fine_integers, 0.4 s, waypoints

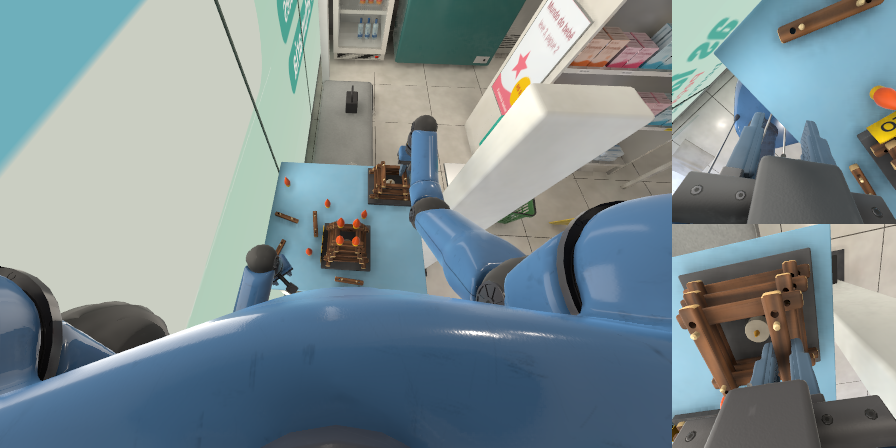R 629 -348 118, 0 0 -100, -17 -99 0, 17. L 265 161 84, 0 0 -100, 50 -86 0, 42. Base. Camera 90 -7 860, 41 -5 -91, -11 -99 0
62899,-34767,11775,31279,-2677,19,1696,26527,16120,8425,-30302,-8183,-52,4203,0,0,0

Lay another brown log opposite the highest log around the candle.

62899,-34955,10925,31263,-2675,25,0,26524,16142,8422,-30304,-8184,-51,4203,-5,3,-4
